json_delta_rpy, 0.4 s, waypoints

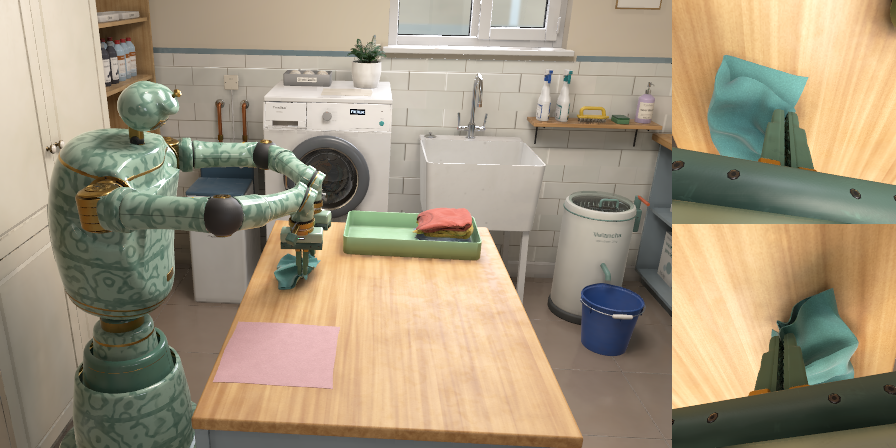R 546 -59 46, 0 5 -100, -100 -2 0, 3. L 558 70 47, 1 -7 -100, 98 -19 2, 2. Base. Camera 702 -1603 778, -4 93 -36, 100 5 1

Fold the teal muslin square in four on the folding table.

{"right": {"position": {"x": 0.3, "y": -0.2, "z": 3.5}, "rotation": {"roll": 0.0, "pitch": 0.1, "yaw": 0.0}, "grip": 0.00}, "left": {"position": {"x": -0.2, "y": 1.2, "z": 4.2}, "rotation": {"roll": 0.0, "pitch": 0.1, "yaw": 0.1}, "grip": 0.05}, "base": {"forward": 0.0, "left": -0.5, "turn_left": 0.0}}
